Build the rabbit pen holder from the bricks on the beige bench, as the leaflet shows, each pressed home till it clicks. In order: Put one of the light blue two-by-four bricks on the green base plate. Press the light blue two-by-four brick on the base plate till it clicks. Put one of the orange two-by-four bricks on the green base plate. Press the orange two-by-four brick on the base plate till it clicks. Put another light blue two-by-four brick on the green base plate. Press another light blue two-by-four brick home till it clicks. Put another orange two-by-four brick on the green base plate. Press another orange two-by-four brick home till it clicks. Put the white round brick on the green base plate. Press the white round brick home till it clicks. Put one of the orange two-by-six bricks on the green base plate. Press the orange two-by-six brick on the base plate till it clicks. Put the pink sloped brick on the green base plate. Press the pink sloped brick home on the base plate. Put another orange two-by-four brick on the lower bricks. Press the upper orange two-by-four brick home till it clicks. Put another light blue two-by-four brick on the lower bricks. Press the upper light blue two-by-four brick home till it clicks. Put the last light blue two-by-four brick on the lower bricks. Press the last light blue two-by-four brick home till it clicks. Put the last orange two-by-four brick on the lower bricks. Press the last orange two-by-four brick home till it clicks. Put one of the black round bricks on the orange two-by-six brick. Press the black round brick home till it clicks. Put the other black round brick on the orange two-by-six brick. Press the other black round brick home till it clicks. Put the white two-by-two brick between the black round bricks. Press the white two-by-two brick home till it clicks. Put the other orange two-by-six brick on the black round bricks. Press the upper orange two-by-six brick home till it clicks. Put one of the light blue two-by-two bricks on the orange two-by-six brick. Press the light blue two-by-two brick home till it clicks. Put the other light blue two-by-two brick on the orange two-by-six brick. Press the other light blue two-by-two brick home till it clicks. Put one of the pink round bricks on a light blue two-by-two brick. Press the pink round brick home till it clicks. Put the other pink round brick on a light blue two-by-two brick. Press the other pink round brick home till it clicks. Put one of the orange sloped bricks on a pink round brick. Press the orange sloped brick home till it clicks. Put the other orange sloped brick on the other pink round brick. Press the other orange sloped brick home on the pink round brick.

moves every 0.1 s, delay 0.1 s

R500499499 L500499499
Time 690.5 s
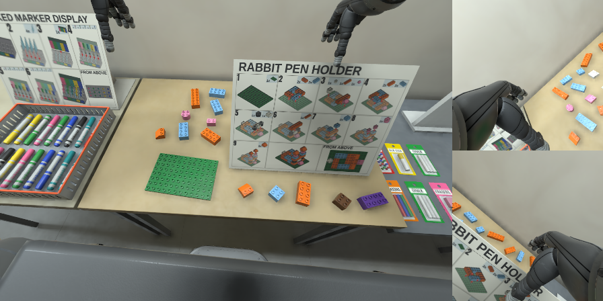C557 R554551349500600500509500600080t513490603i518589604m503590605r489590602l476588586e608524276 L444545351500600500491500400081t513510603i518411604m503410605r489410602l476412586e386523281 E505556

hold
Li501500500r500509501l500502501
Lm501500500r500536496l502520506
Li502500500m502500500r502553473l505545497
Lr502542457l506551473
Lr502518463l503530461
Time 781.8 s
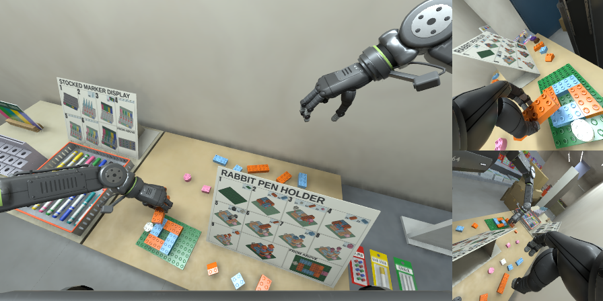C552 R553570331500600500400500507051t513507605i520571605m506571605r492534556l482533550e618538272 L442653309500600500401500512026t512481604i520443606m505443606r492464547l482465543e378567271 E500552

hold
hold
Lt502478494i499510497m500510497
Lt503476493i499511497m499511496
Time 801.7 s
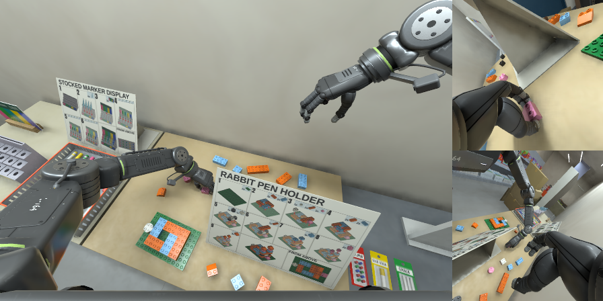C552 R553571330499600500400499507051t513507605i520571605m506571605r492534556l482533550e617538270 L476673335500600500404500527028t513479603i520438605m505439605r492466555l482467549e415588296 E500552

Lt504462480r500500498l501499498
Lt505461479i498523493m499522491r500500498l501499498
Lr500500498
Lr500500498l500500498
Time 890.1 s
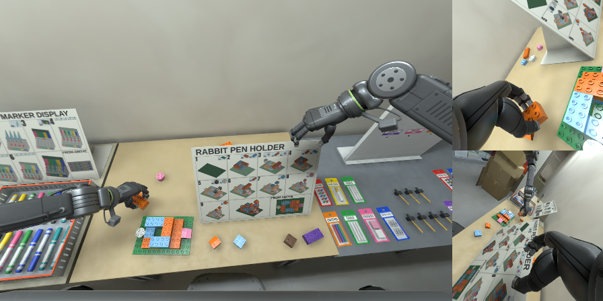C552 R553593330500600500400500508051t513508605i520571605m506571605r492534555l482533550e619560270 L423653314500600499452499412026t512481605i520443605m505442605r492464547l482465543e371561260 E500552

Lt501484496i499508498m500508497 B457474574
Lt501485497m500507498 B460476569
Lt501486497i499507498 B463479563
Lt501485496 B467481556
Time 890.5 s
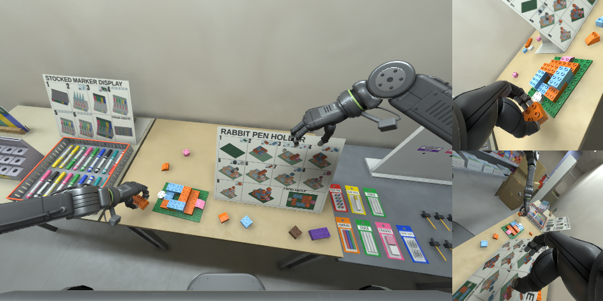C552 R553593331500600500400500508051t513508605i520571605m506571605r492534555l482533550e618560271 L423653315500600499452499412027t512482605i520443605m506442605r492464547l482465543e371561259 E500552

Lt502482495i499508498m499508497 B472484547
Lt502478494i499510497m499510496 B478488538
Lt503473491i498513496m499513495 B484491528
Lt503471491i498514496 B490495517
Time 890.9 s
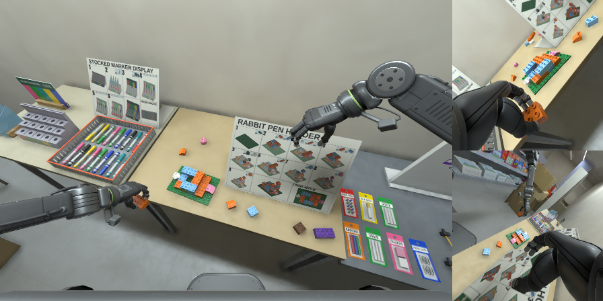C552 R553592331500600500400500508051t513508605i520571605m506571605r492534555l482533550e618560272 L423652315500600499452499412026t512481604i520443605m505442605r492464547l482465543e370561257 E500552

Lt503471490m500513495
hold
Lt503474491i498513496m499512495
Lt502477493i498511497m499511496
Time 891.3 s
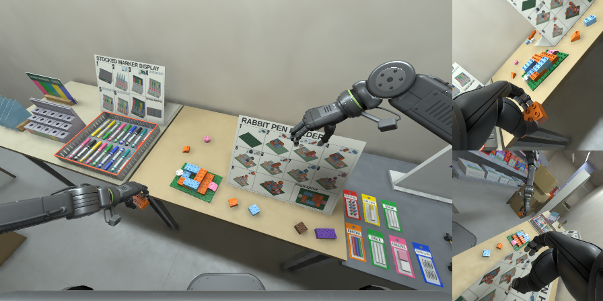C552 R553593330500600500400500508051t513508605i520571605m506571605r492534555l482533550e618560271 L423653314500600499452499412026t512481605i520443605m506442605r492464547l482465543e371561253 E500552

Lt502480494i499510497m499510496
Lt502482495m500509497
Lt502483496i499509498m500508497
Lt502484496i499508498
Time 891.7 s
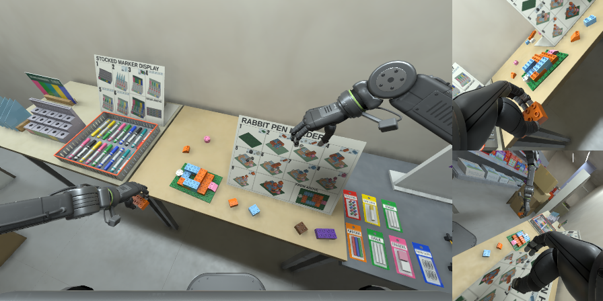C552 R553593330500600500400500508051t513508605i520571605m506571605r492534555l482533550e618560271 L423653314500600499452499412026t512482605i520443605m505442605r492464547l482465543e371561253 E500552

Lt502483496
hold
Lt502477494i498511497m499510497
Lt502476493m499511496
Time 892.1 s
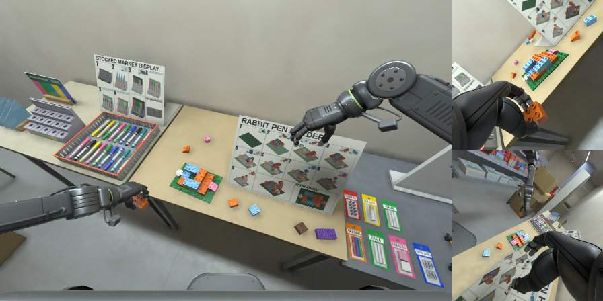C552 R553593330500600500400500508051t513508605i520571605m506571605r492534555l482533550e618560271 L423653314500600499452499412027t512482605i520443605m506442605r492464547l482465543e371561253 E500552

Li498512497
L502499501500498500500t502477493
L510498510500488500500
L518497520500477500500t502479494i499511497m500510496
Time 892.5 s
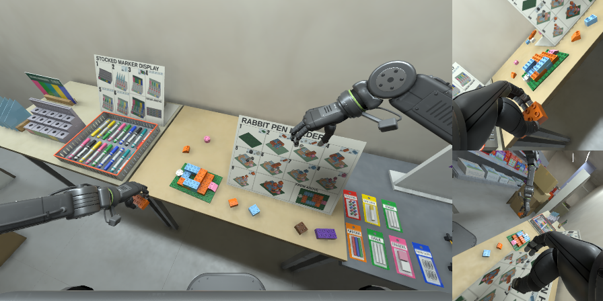C552 R553593330500600500400500508051t513508605i520571605m506571605r492534555l482533550e618560271 L423653315500600499453499412026t512481605i520443606m505442605r492464547l482465543e371561253 E500552

L524496528501467500500
L527495530501462500500t502480495i499510497
L527494530501459500500m500509497
L526494529501458500500e527525544
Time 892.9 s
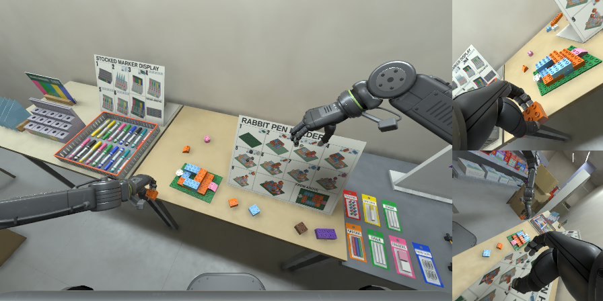C552 R553593330500600500400500508051t513508605i520571605m506571605r492534555l482533550e618560271 L431652323500600498487499401026t512482605i520443605m505442605r492464547l482465543e374567261 E500552

L525495528501458501500t502481495e532525546
L525495527501459501500i499509497e537524547
L525496527501459501500m499508497e541518548
L527497526500460500500t502480495m499509497e551490564
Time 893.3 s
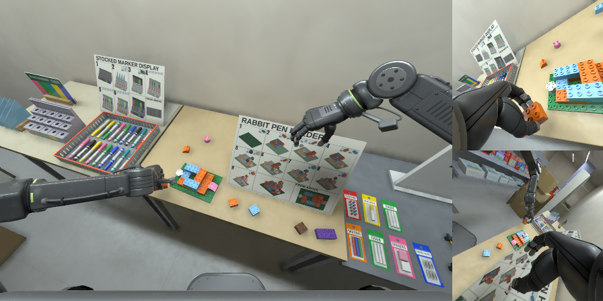C552 R553592330500600500400500508051t513508605i520571605m506571605r492534555l482533550e618560271 L439650333501600499533499406026t512482605i520443605m506442605r492464547l482465543e383575275 E500552

L527497527500460501500t503477493i498511497m499510496e563464575
L524496529500459502500t503475492i498512497m500511496e573452574
L522498532501458503500t503474492e578459561
L521502532501460503500m499512496e577475545
